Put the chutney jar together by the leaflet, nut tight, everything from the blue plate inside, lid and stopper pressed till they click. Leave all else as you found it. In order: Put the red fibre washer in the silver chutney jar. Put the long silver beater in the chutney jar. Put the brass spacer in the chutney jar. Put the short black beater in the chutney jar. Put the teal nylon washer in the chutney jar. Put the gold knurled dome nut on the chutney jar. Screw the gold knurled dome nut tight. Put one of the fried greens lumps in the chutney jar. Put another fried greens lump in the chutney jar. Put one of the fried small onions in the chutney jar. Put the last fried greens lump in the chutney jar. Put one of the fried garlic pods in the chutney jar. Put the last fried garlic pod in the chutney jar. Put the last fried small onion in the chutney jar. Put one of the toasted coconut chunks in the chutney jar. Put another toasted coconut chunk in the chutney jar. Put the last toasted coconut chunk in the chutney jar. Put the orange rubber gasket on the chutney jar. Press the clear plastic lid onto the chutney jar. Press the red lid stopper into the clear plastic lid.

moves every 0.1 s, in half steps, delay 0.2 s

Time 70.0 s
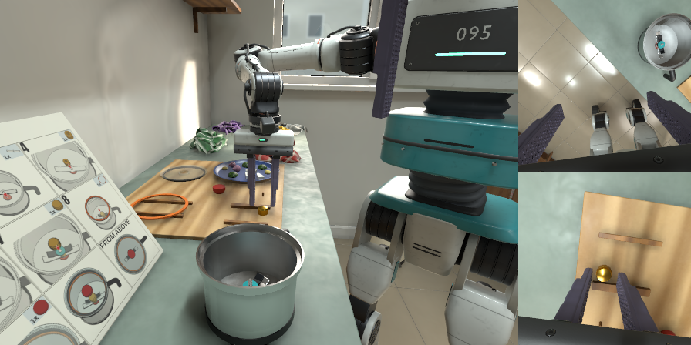C520 R505576403499600500400499509038e494494476 L548511315500600500425500566128e618463296

R500512500
R500506500
hold
hold
R499500501500500500462
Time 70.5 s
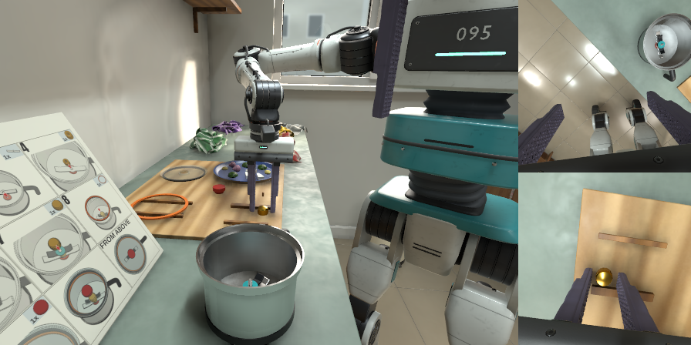C520 R505579403499600500400499509038e494495476 L548511315500600500425500566128e618463296

hold
R500500500
hold
hold
hold
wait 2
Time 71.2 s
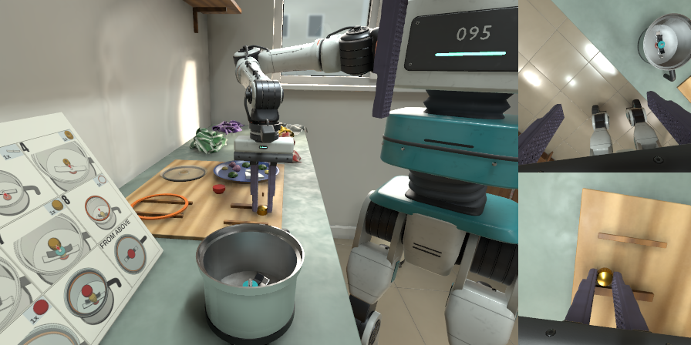C520 R504579403499600500400499509024e494495476 L548511315500600500425500566128e618463296

R500490500
R500478497500498500500
R500466492501490499500
R498458482501478499500
R497460465500458500500
R497466451499440499500e480500454
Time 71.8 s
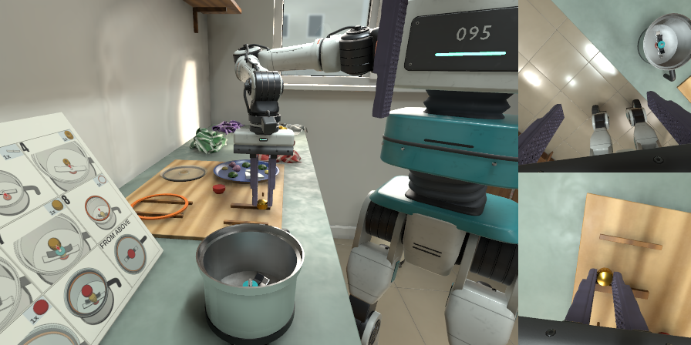C520 R504574402500600500400500503024e494495476 L548511315500600500425500566128e618463296

R495472444500430500500e477498443
R495474441500426500500e478496439
R496474439500424500500
R496472439499424501500
R496472439499426501500
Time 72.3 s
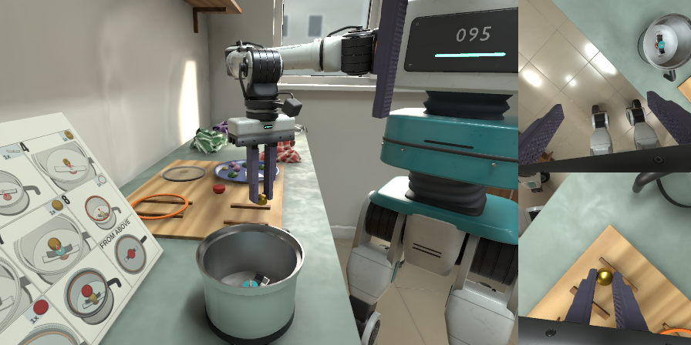C520 R503565388501600501416501445024e488494463 L548511315500600500425500566128e618463296

R495472441500426500500
R495474441499424499500
R496474439497424500500
R495474438499424501500
R495476438499424501500e501484438
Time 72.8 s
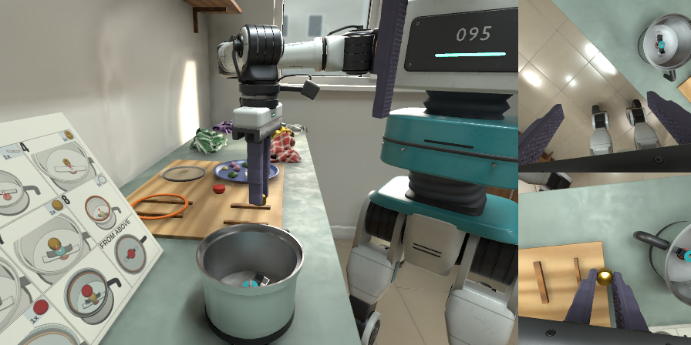C520 R502558371501600500474500403024e485494446 L548511315500600500425500566128e618463296

R496482436499424501500
R495488438499424501500
R495492435500424500500
R495494435499424499500
R495496435497424500500
